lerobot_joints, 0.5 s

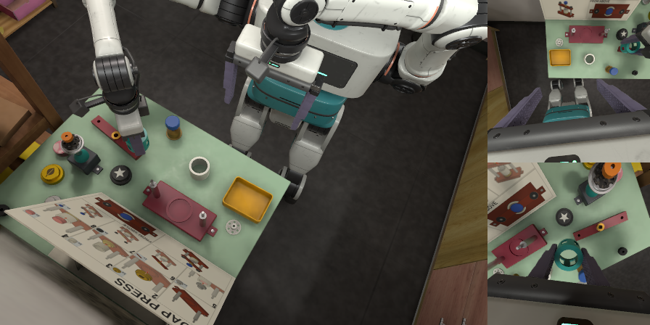R joints 126 61 -119 105 -73 89 88, 435 -331 984, 1 -1 -100, -75 -66 0, 54. L joints 152 -7 -117 62 -22 99 -123, 369 -54 1219, 0 0 -100, 0 -100 0, 128. Torso joints 325. Camera 745 -13 1758, -43 -5 -90, -36 92 12
{"right_j1.pos": 126.4, "right_j2.pos": 61.0, "right_j3.pos": -119.0, "right_j4.pos": 104.6, "right_j5.pos": -73.4, "right_j6.pos": 89.3, "right_j7.pos": 88.0, "right_grip.pos": 43, "left_j1.pos": 151.8, "left_j2.pos": -6.5, "left_j3.pos": -117.4, "left_j4.pos": 61.5, "left_j5.pos": -22.1, "left_j6.pos": 98.5, "left_j7.pos": -122.9, "left_grip.pos": 100, "t1.pos": 325.2}

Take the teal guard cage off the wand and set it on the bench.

{"right_j1.pos": 117.3, "right_j2.pos": 57.3, "right_j3.pos": -122.6, "right_j4.pos": 115.8, "right_j5.pos": -80.8, "right_j6.pos": 75.8, "right_j7.pos": 126.4, "right_grip.pos": 30, "left_j1.pos": 151.8, "left_j2.pos": -6.5, "left_j3.pos": -117.4, "left_j4.pos": 61.5, "left_j5.pos": -22.1, "left_j6.pos": 98.5, "left_j7.pos": -123.0, "left_grip.pos": 100, "t1.pos": 325.2}
